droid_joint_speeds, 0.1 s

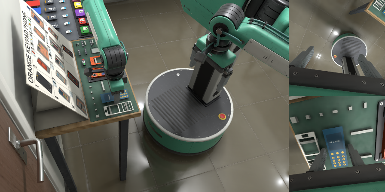R joints 84 13 -98 86 -96 80 -85, 584 26 18, 0 0 -100, -35 -94 0, 53. L joints 106 65 -85 133 109 -100 70, 398 270 252, 0 0 -100, 0 -100 0, 110. Torso joints 581. Base. Camera 929 568 893, -40 -43 -81, -79 61 7

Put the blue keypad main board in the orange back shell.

[0.00, -0.01, 0.00, -0.03, 0.01, 0.01, -0.02, 0.62, 0.00, 0.00, 0.00, 0.00, 0.00, 0.00, 0.00, 0.00, 0.000, 0.000, 0.000, 0.00]
